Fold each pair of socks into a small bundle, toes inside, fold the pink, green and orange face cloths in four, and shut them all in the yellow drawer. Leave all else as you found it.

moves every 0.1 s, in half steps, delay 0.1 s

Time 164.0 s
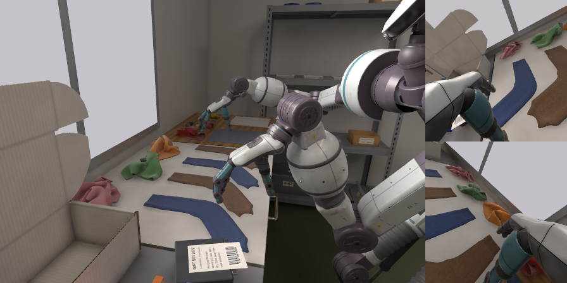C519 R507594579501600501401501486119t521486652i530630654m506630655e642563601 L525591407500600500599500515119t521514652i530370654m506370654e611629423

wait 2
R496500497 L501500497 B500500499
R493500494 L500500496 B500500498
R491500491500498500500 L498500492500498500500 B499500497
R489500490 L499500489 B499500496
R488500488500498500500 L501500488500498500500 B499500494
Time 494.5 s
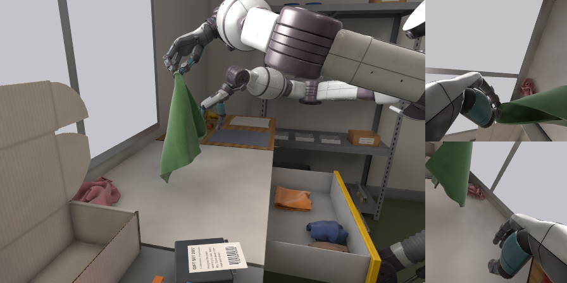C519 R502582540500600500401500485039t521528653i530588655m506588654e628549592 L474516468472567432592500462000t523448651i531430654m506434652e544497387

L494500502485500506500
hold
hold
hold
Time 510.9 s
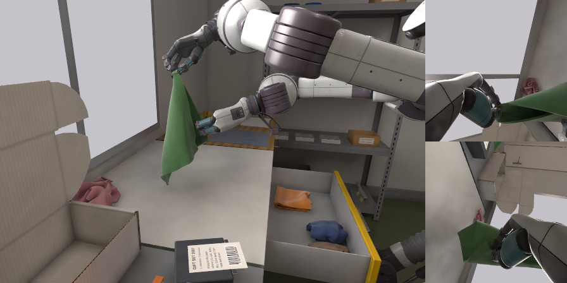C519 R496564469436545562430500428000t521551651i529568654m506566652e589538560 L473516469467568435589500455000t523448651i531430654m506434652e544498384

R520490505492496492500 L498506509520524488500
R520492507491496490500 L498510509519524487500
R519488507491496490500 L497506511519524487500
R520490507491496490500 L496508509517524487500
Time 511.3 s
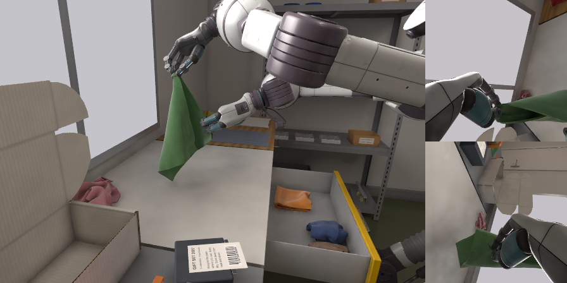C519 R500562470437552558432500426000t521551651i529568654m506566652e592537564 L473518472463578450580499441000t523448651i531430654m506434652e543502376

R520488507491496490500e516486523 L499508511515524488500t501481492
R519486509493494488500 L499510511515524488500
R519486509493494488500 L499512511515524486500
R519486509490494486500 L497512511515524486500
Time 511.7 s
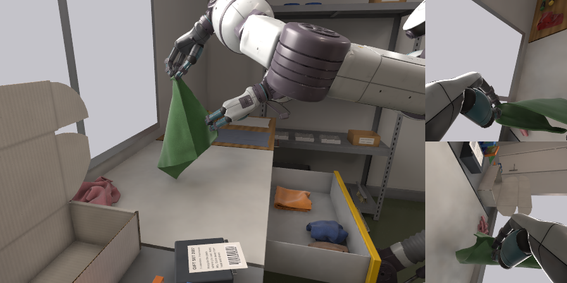C519 R504560471439560552435500424000t521551651i529568654m506566652e596534568 L472520475463586464569500428000t523448651i531430654m506434652e543507371

R521484509488494487500 L497512511512524484500
R521482509488492485500 L495514512512526484500e499520488
R519480509487490483500 L497516513512526482500
R519480509487490481500 L497516513512526482500
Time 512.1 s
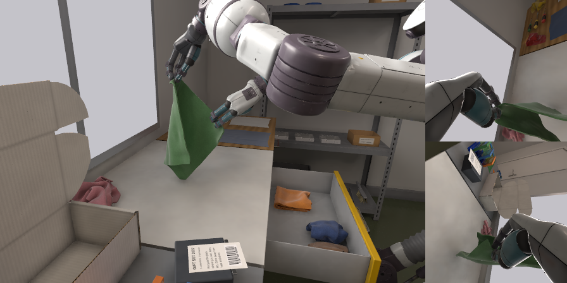C519 R509557472443569544439500421000t521551651i529568654m506566652e600532573 L472523478468592478556500417000t523448651i531430654m506434652e542512369

R520480511487490481500i500484494 L495518514512526482500
R518478512487490481500 L495520514509528481500
R518478512486488479500 L496518516509528481500
R518478512488488478500t503522491 L498518517508526483500
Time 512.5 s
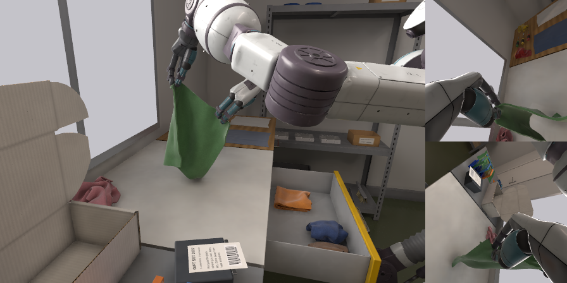C519 R513554474449579533445500417000t521551651i529568654m506565652e604529577 L472526481476597489539499408000t523448651i531430654m506435652e542517371

R518476514488488478500 L498520515506524484500
R514476515487488476500 L500520515505524486500
R514478513487488476500m501495498 L500520515503524487500
R512480513489488476500 L500518516503524489500
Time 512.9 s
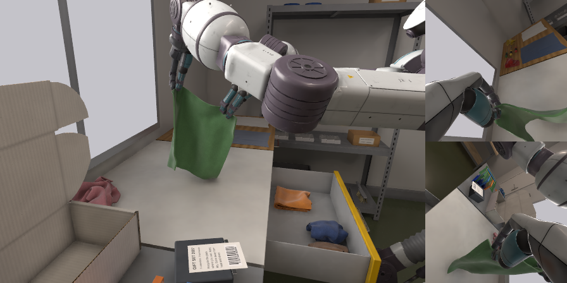C519 R517549476460589522453500412000t521551652i529568654m506565652e607528580 L472531484485599497523500403000t523448651i531430654m506435652e541521377

R512482513491486475500 L502518516501522489500
R512482513491486475500 L502520516502522491500
R510482514491486473500 L502520516500520492500
R510480516491488473500e495494497 L502522516500520492500
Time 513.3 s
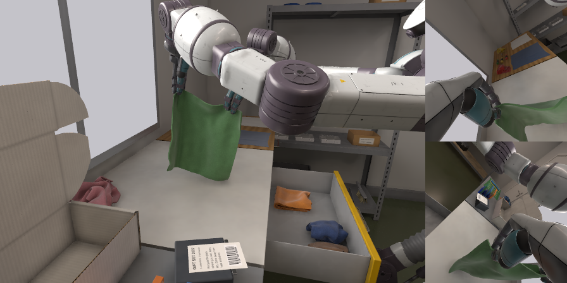C519 R520545478475596511462501407000t522551652i529568654m506565653e607527580 L473535488493600500505500400000t523448651i531430654m506435652e541523383

R509482516491486473500e492494494 L502518516500518492500e499498533
R509484516490486472500e487496489 L505520517500518492500
R506482515490486472500 L504514515500518494500
R506486513494488477500 L506518513498516494500
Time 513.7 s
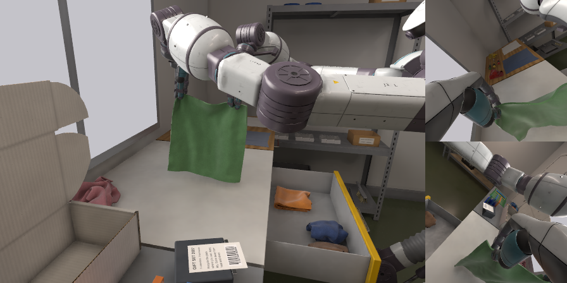C519 R523542481492600502472500404000t522551652i529568654m506565653e605526578 L474539491498600500492500400000t523448651i531430654m506435652e540524390

R503490510496492485500 L502512508499510496500
R503496503497496490500
R502498501 L501502502
hold
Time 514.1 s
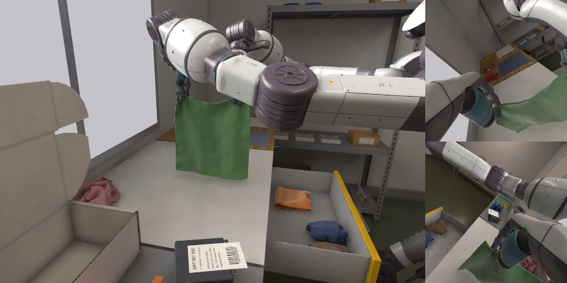C519 R524541482500600499476499403000t522551652i529568654m506565653e604527577 L474541492500600500488500401000t523448651i531430654m506435652e541524393

hold
hold
hold
hold
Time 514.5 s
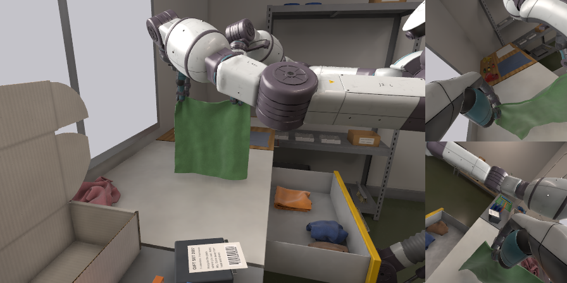C519 R524541482500600499475500403000t522551652i529568654m506565653e604527577 L474541493500600500488500401000t523448651i531430654m506435652e541524393

hold
hold
hold
hold
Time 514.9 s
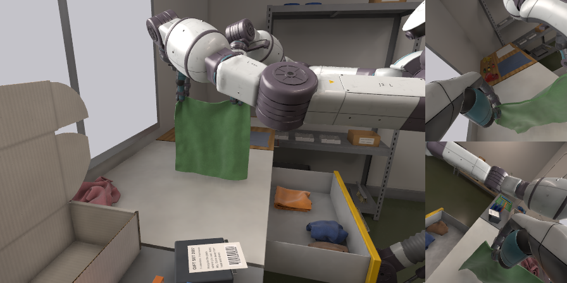C519 R524541482500600500475500403000t522551652i529568654m506565653e604527577 L474541493500600500488500401000t523448651i531430654m506435652e541524393

hold
hold
hold
hold
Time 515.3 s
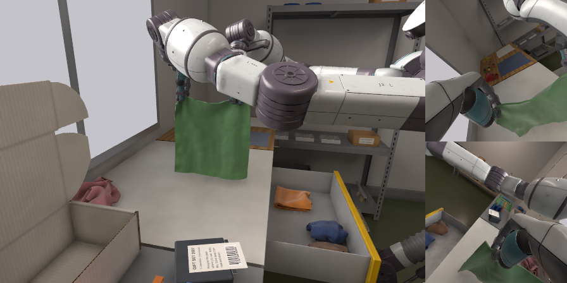C519 R524541482500600500475500403000t522551652i529568654m506565653e604527577 L474541493500600500488500401000t523448651i531430654m506435652e541524393

hold
hold
hold
hold
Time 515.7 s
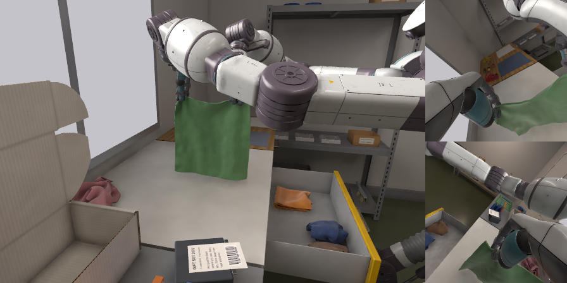C519 R524541482500600500475500403000t522551652i529568654m506565653e604527577 L474541493500600500488500401000t523448651i531430654m506435652e541524393

hold
hold
hold
hold
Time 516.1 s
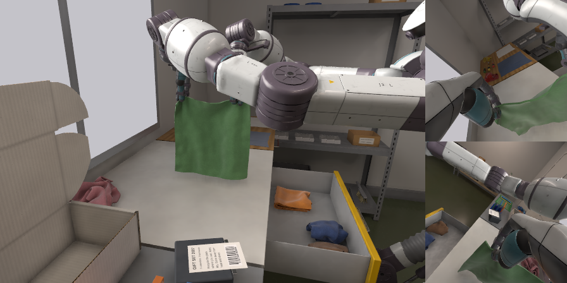C519 R524541482500600500475500403000t522551652i529568654m506565653e604527577 L474541493500600500488500401000t523448651i531430654m506435652e541524393

hold
hold
hold
hold
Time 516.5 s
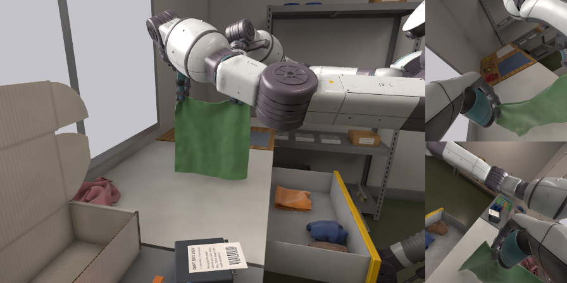C519 R524541482500600500475500403000t522551652i529568654m506565653e604527577 L474541493500600500488500401000t523448651i531430654m506435652e541524393

hold
hold
hold
hold
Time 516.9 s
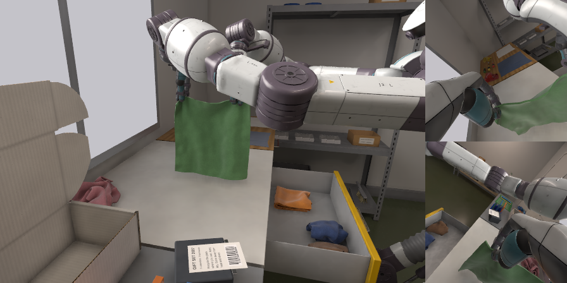C519 R524541482500600500475500403000t522551652i529568654m506565653e604527577 L474541493500600500488500401000t523448651i531430654m506435652e541524393

hold
hold
hold
R501512502 L501512502
R503526503 L499526504
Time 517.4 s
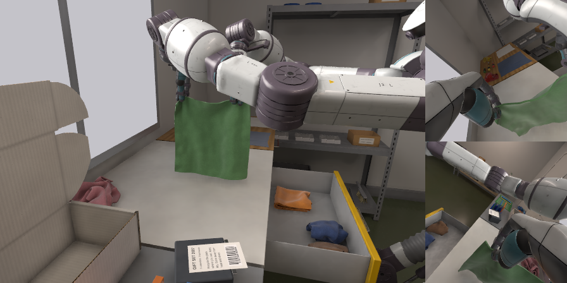C519 R524541482500600500475500403000t522551652i529568654m506565653e604527577 L474541493500600500488500401000t523448651i531430654m506435652e541524393

R505542509 L501542510
R504548515 L500546515
R506548523e521520517 L502548522
R509544527 L503546528
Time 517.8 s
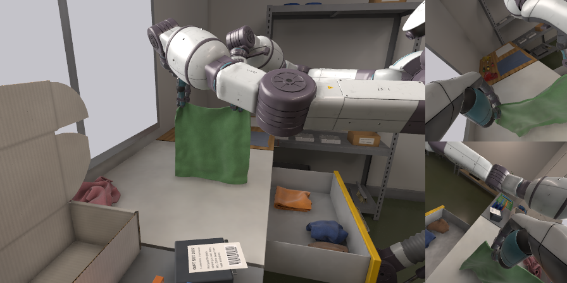C519 R525549484500600500475500403000t522551652i529568654m506565653e607532580 L474549495500600500488500401000t523448651i531430654m506435652e541529394

R511540532 L507540535
R513540540 L510540539
R512538544 L510536545
R512536546 L511536547e503510528
